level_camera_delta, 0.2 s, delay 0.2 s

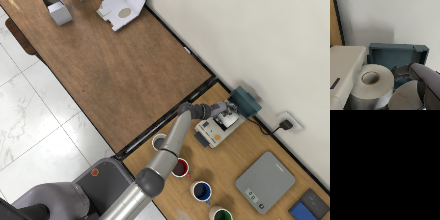R 271 902 230, 65 67 -34, 70 -36 62, 61, tips 14 4 105, 20 80 107, 5 75 106, -8 36 47. Camera 1018, 1 96 27, 100 -1 0

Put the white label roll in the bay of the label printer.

R502523501500500500485t498528496i500491501m500483497r500500500
